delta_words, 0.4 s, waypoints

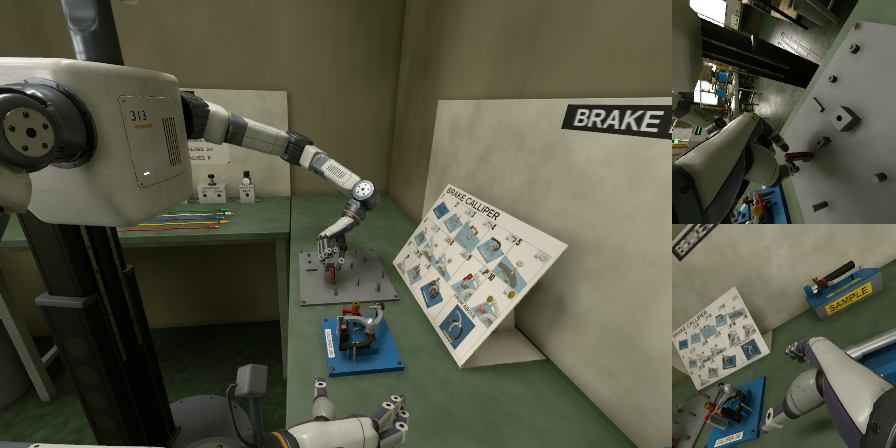R 41 390 308, 25 36 90, 96 0 -27, 96, tips 15 -12 123, 21 106 124, 4 106 125, -13 107 122, -28 104 102. L 0 419 724, 7 87 -49, 99 0 14, 8, tips 15 -31 124, 16 -63 126, 6 -44 74, -10 -40 66, -21 -39 59. Base. Camera 474, 1 37 93, 100 -2 0

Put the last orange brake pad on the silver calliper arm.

R right 0i500500500r500500500 L right 0 close 8t500493500i501510500m500500500r500500500l499500499 B500500500
